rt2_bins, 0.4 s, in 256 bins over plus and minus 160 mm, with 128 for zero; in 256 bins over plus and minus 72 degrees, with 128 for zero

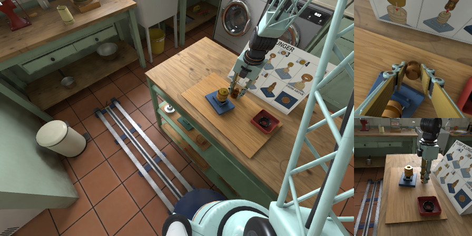R 714 133 862, 0 0 -100, -29 -96 0, 40. Camera 42 235 1578, 46 19 -87, 38 -93 0

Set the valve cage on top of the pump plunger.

0 124 131 174 128 128 139 216
